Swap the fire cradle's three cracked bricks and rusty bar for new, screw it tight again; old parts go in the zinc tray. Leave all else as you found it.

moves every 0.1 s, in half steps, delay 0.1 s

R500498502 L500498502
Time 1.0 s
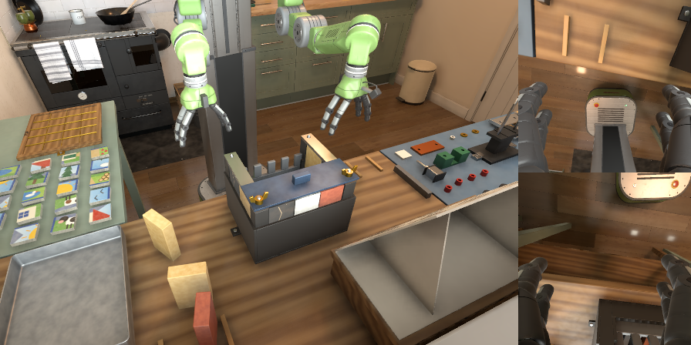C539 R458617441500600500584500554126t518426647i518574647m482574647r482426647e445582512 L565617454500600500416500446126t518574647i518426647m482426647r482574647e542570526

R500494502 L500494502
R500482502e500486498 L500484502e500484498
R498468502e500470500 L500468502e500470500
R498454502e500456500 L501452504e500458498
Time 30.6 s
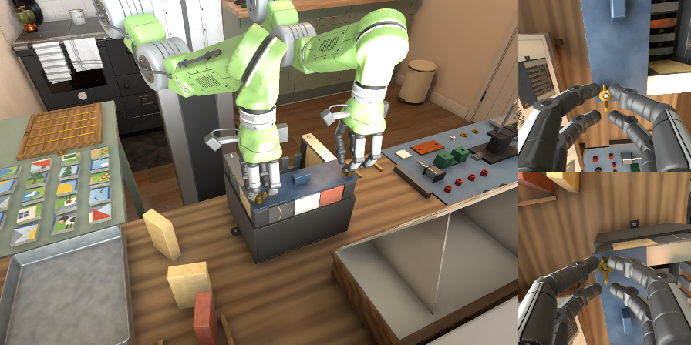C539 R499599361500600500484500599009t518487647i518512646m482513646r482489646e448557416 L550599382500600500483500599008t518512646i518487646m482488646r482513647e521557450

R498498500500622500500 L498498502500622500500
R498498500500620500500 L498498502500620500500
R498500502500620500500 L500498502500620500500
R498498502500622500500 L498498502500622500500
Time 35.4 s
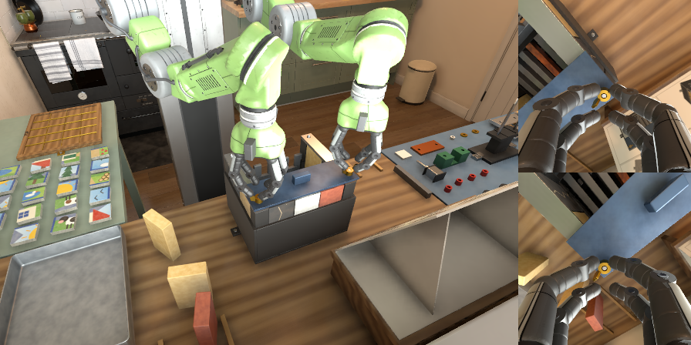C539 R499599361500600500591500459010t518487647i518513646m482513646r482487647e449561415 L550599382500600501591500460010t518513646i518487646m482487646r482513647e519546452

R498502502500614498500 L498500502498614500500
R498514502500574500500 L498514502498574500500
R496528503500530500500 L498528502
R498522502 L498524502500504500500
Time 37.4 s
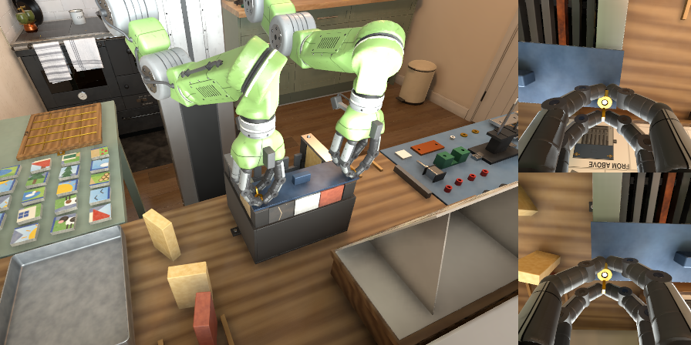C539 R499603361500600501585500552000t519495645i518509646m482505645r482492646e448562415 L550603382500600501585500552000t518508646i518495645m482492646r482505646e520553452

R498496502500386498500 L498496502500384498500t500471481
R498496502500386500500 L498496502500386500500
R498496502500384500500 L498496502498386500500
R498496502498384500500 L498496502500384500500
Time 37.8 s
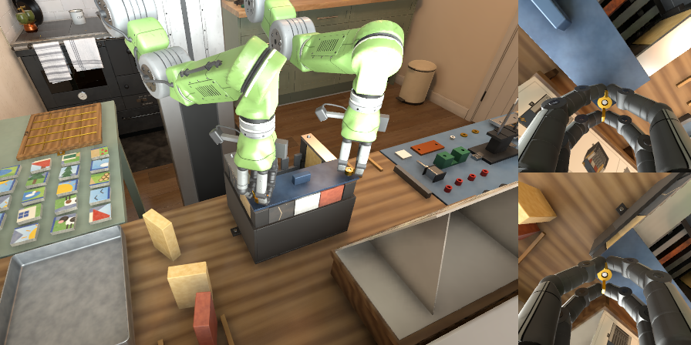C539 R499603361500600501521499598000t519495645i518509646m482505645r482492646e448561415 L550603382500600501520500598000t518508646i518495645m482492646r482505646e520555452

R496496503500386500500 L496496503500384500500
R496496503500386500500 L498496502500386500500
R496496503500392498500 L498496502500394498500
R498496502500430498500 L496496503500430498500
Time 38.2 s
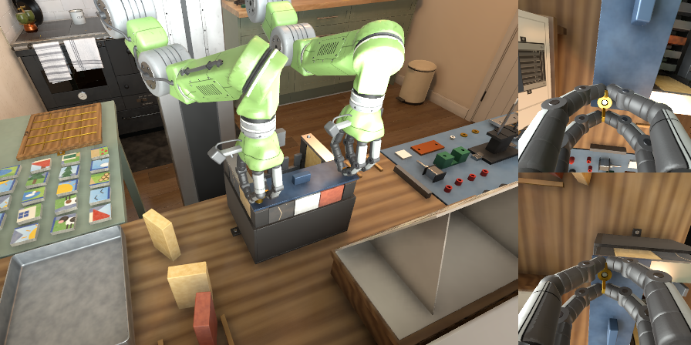C539 R499603361499600500443499582000t519495645i518509646m482505645r482492646e448560416 L550603382499600500443499582000t518508646i518495645m482492646r482505646e520559451

R496498503500472500500
L498498500
L498500500500500500500
L498498502
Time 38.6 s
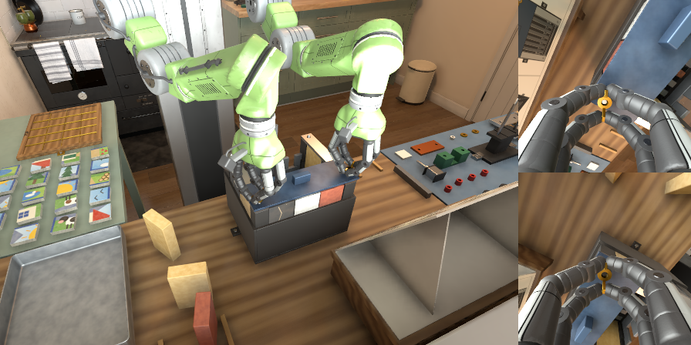C539 R499603361500600500420500560000t519495645i518509646m482505645r482492646e448559416 L550603382500600500420500561000t518508646i518495645m482492645r482505646e520560451

L498496502
R498488502 L498488502
R498478502 L498478502
R498472502 L498472502
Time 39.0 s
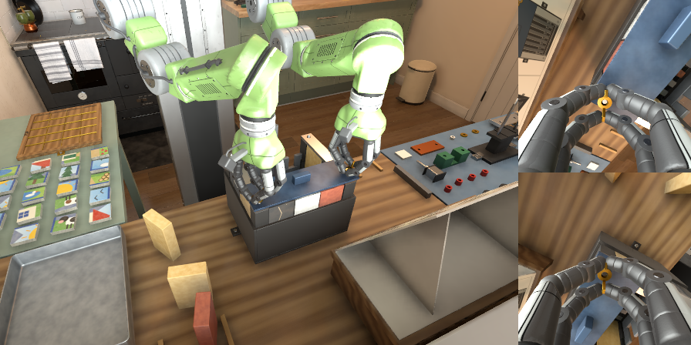C539 R499602361500600500420500561000t519495645i518509646m482505645r482492646e448559416 L550602382500600500420500560000t518508646i518495645m482492645r482505646e520559451

R494472501 L503474506
R474472502 L526490522
R449480500 L551510543
R431520501e460518514 L572544558
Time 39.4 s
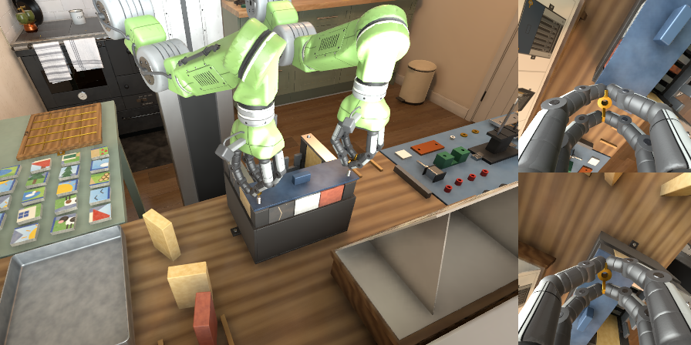C539 R497597361500600500420500561000t519495645i518509646m482505645r482492646e447557416 L552598383500600500420500560000t518508646i518495645m482492645r482505646e521558451

R423564500e447534522 L578570561
R423594502e449546526 L579590563e524528535
R431602499e455550525 L578592559e511508521
R443608499e476526514 L576594559e524522527
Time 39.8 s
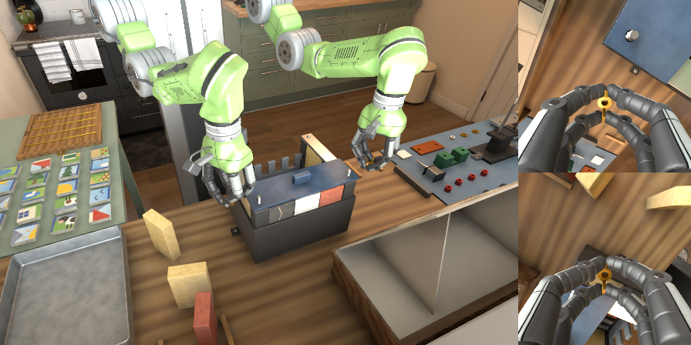C539 R483607361500600500420500561000t519495645i518509646m482505645r482492646e438564420 L568611395500600500420500561000t518508646i518495645m482492645r482505646e526563458

R456614501 L576596559
R472616502 L576596559
R486616502 L573596555
R494600501 L564590547
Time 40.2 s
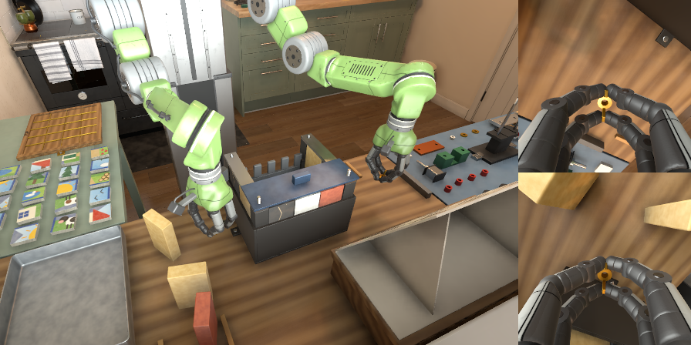C539 R473630360500600501421499561000t519495645i518509646m482505645r482492646e431570425 L584631407499600500420499561000t518508646i518495645m482492645r482505646e531567463

R496580503 L550580537
R498554500 L528558522
R498532502e503510495 L508534511m500540471e508496497
R498512500 L498514502
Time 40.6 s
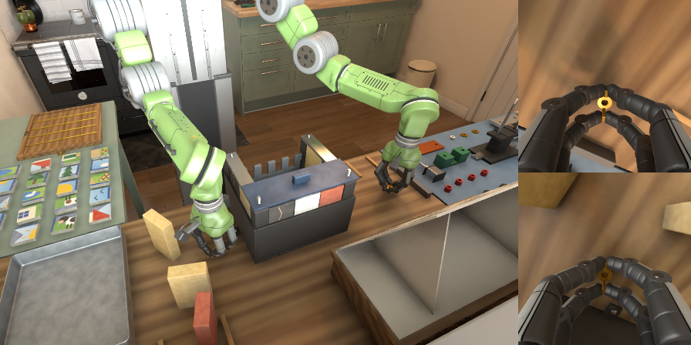C539 R473648360500600501421499561000t519495645i518509646m482505645r482492646e431572424 L595648414499600500420499560000t518508646i518495645m482492645r482505646e538567464

hold
hold
hold
R498500502t500521487i500468480m500470479r500533479 L498500500t500477486i500531479m500532480r500469479
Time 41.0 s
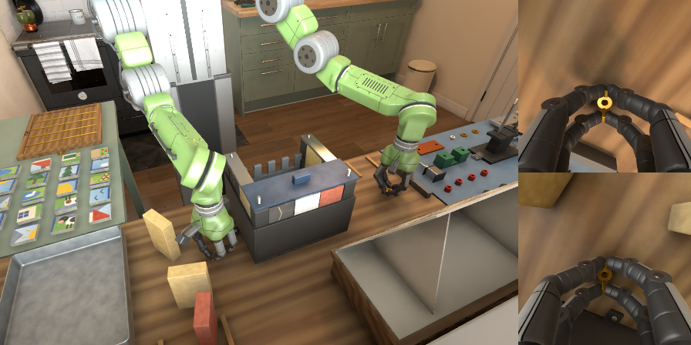C539 R473650360500600500421500561000t519495645i518509646m482505645r482492646e431574424 L595650415500600500420500560000t518508646i518495645m482492645r482505646e538567463

R498502502t500508497i500488495m500489495r500512495 Lt500492496i500512494m500512495r500488494
R498500500t500499500i500501500m500500501r500499500 Lt500501500i500499500m500500501r500501500
R498496500t500499500m500501500 L496496503t500501500m500499500
R498488500t500498499i500501499m500501499r500499499 L496488503t500501500i500499500m500498500r500501500
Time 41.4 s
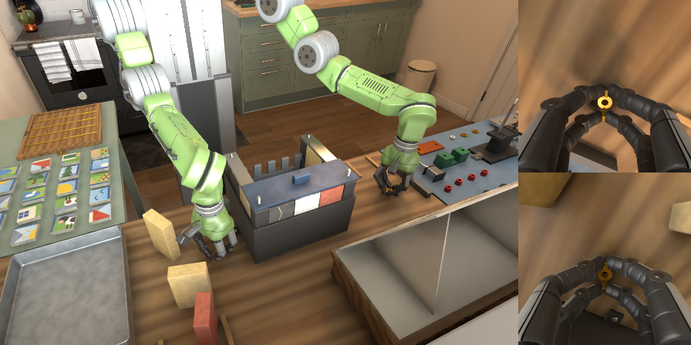C539 R473650360500600500421500561000t519494646i518510646m482506646r482491646e431574424 L595650414500600500420500561000t518509646i518494646m482491646r482507646e538567463

R496476503500498500500t500498499i500501499m500501499r500499499 L496476501t500502499i500499499m500498499r500501499
R491448505498490500500t500494500i500505500m500507500r500495500 L496444499t500505500i500493500m500495500r500506500
R483420511496482503500t500492501i500507500m500510500r500493500 L487414496500502500500t500512500i500485500m500489500r500514500
R474398516495470505500i500505501m500508501r500495501 L465394485500506500500t500516501i500481501m500484501r500518501
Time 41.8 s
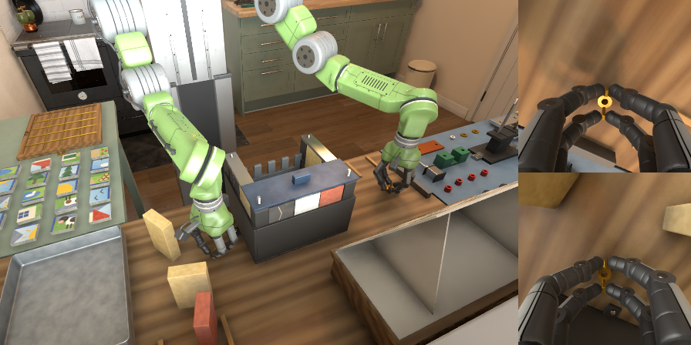C539 R473645360500600500419500558006t519491645i518512646m482509646r482488646e430574425 L594645414500600500420500561005t518513646i518491645m482488646r482509646e537567464

R467390523493460505500t500496501 L443392474500512502500i500484501m500486500r500516500
R461388524491454505500 L423398461500516502500
R459388525489452506500 L412408453502518502500i500496500
R459388525488452504500 L403418448502520500500t500501500
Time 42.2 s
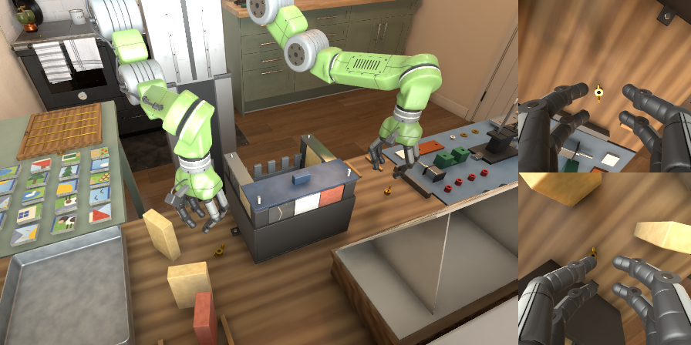C539 R467623364498600493407501536018t519484646i518517647m482517647r482483647e426573432 L585624410500600499425501566040t518528647i518472647m482473647r482527646e530566465

R461392524490452504500 L401424449500520500500
R465406522492458503500 L397428447500520502500
R471424519494466503500t500499500 L397428447500522502500
R483456511496480501500 L397430447500522502500
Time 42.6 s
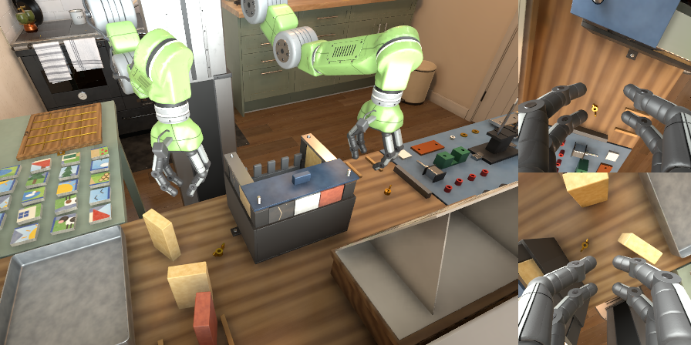C539 R459602368500599484400500504018t519484646i518517647m482517647r482483647e421569439 L565608399501600500435501576042t518529647i518471646m482471646r482529646e523563462

L397432447500522502500
L394436446500522502500
L394440444500522502500
R498498502 L392458444500522502500
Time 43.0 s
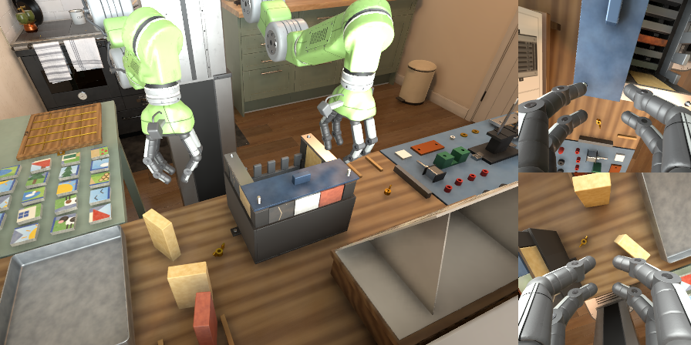C539 R457596370501598483400500496019t519483646i518517647m482517647r482483647e420567440 L544595388500600500448500585042t518529647i518471646m482471646r482529646e517556456

L395482450500520502500
L424524465500516500500
L459554482
L487548496
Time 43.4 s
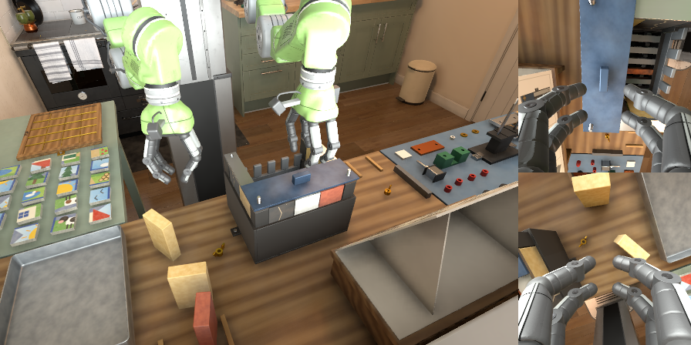C539 R457596370501599483400500496019t519483646i518517647m482517647r482483647e420567440 L524591377500600500460500592042t518529647i518471646m482471646r482529646e510553449

L498518500498500502500
L503500504
hold
hold
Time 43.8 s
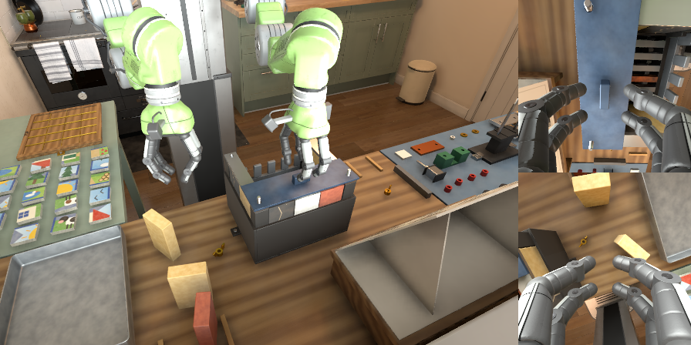C539 R457596370501599483400500496019t519483646i518517647m482517647r482483647e420567440 L522597376500600500461500592042t518529647i518471646m482471646r482529646e509557449

hold
hold
L500500502
hold
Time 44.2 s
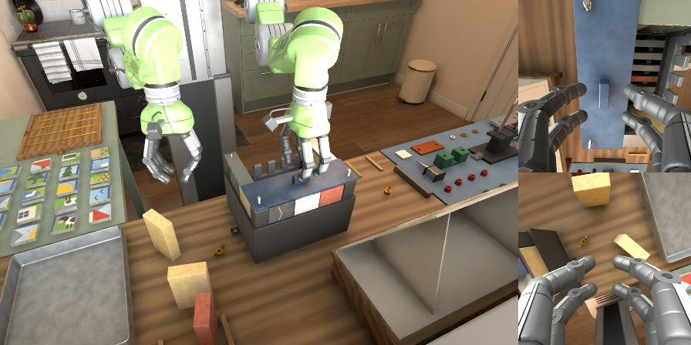C539 R457596370501599483400500496019t519483646i518517647m482517647r482483647e420567440 L522597376500600500461500592042t518529647i518471646m482471646r482529646e509557449

hold
hold
L501514504t500494500i500505500m500505500r500495500
L500528502t500488500i500511500m500511500r500490500
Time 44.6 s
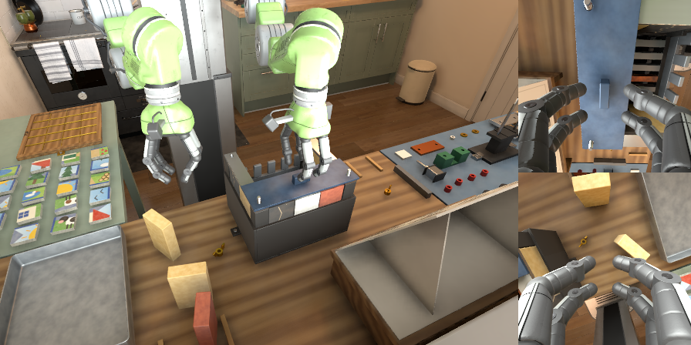C539 R457596370501599483400500496019t519483646i518517647m482517647r482483647e420567440 L522598376500600500461500592042t518529647i518471646m482471646r482529646e509558449

L500536502500502498500t500488500i500512500m500512500r500489500
L500530502t500488500i500512500m500512500r500489500
L500520502t500494500i500505500m500505500r500490500
Lt500495500i500505500m500505500r500496500
